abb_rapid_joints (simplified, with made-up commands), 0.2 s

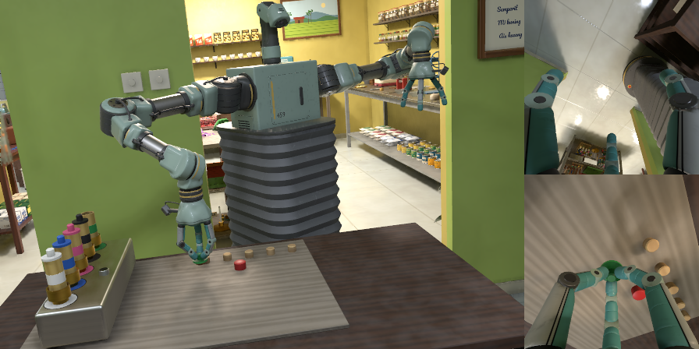R joints 71 90 -99 112 -122 76 96, 309 -505 71, 0 0 -100, 5 100 0, 11, tips 0 -14 146, 12 7 146, -11 6 146. L joints 114 87 -88 123 -131 143 -75, 305 439 338, 0 0 -100, 53 -85 0, 142, tips 0 82 147, 71 -41 147, -71 -41 147. Torso joints 424. Base. Camera 1424 -1038 561, -80 55 -23, 58 81 -10
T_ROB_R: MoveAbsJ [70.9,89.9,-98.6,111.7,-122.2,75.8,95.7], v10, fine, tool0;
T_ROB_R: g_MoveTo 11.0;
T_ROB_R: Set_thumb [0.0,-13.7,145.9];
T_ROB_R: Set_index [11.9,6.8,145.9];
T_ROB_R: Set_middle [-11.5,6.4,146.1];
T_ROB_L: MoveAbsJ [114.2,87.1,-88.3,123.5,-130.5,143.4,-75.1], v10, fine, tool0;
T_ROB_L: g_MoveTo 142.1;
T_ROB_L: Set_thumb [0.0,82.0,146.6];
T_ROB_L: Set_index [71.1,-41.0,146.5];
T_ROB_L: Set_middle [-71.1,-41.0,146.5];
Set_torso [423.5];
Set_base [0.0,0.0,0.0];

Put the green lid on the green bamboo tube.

T_ROB_R: MoveAbsJ [74.0,99.0,-95.1,113.7,-119.9,82.8,90.0], v300, fine, tool0;
T_ROB_R: g_MoveTo 0.0;
T_ROB_R: Set_thumb [0.0,-4.0,140.8];
T_ROB_R: Set_index [-1.2,-1.4,137.9];
T_ROB_R: Set_middle [1.5,-1.1,138.2];
T_ROB_L: MoveAbsJ [114.6,87.0,-88.1,123.3,-130.9,144.3,-75.6], v10, fine, tool0;
Set_torso [420.9];
